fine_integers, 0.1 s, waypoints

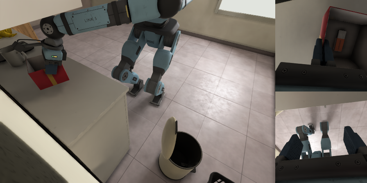R 574 -195 1098, 0 0 -100, 0 -100 0, 94. L 776 -64 913, 39 -19 -90, -45 -89 -1, 2. Camera 979 465 1257, -60 -34 -73, -50 87 1
57390,-19545,109760,-31405,12,10,9400,77550,-6412,91348,28886,-6854,6680,225

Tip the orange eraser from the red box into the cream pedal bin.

57377,-19474,109789,-31415,11,7,9400,77482,-3985,91297,28533,-7458,6525,17
